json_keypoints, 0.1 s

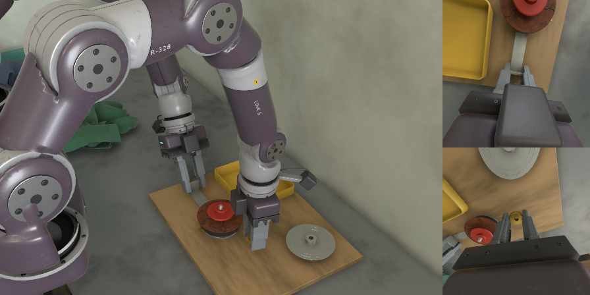R 438 -145 64, 0 1 -100, -24 -97 -1, 27. L 426 76 35, -2 -47 -88, -100 2 1, 26. Base. Camera 17 -720 786, 42 69 -59, 86 -51 1
{"right": {"points": [437.7, -146.5, 184.3, 443.2, -122.4, 64.6, 432.0, -167.8, 64.1]}, "left": {"points": [428.1, 132.6, 141.2, 403.4, 76.9, 35.3, 449.0, 75.9, 35.0]}, "base": [0.0, 0.0, 0.000]}

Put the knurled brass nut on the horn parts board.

{"right": {"points": [438.4, -157.3, 156.4, 441.4, -147.1, 36.4, 436.2, -166.5, 36.3]}, "left": {"points": [428.5, 132.0, 141.1, 416.0, 76.1, 35.1, 436.3, 75.7, 34.9]}, "base": [0.0, 0.1, 0.000]}
